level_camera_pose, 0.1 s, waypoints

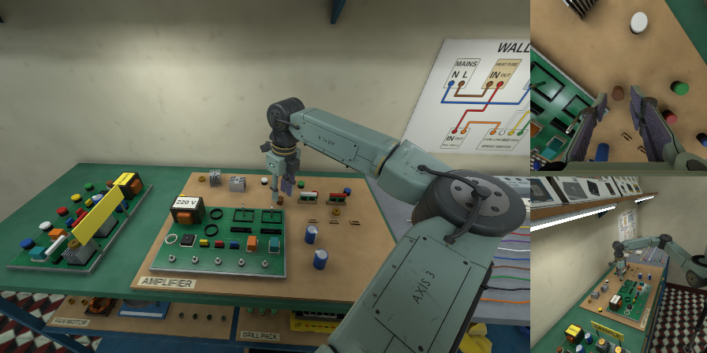R 48 444 491, 0 100 0, 75 0 66, 37. Base. Head 4 38. Camera 504, 0 62 79, 100 0 0
R512611373500600500575500566037 B500500500 E500500

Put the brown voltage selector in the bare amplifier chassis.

R512612373500600500575500566037 B499500500
